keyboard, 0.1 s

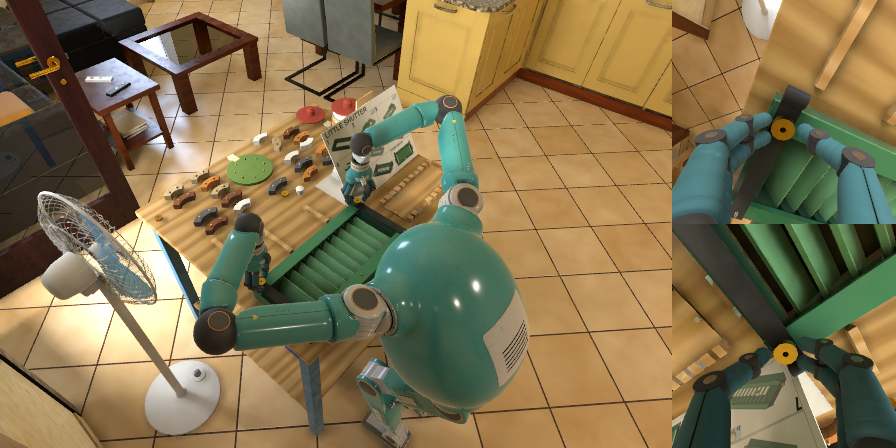R 74 1037 1059, -1 100 0, -96 -1 -29, 29, tips 0 -24 146, 12 23 147, -12 22 147. L -222 1037 719, 0 100 -1, 32 1 95, 28, tips 0 23 146, 12 -22 147, -12 -22 147. Base. Camera 1122, 0 74 67, 100 0 0

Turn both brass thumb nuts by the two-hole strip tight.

R> q12 L> a1 q12 x1
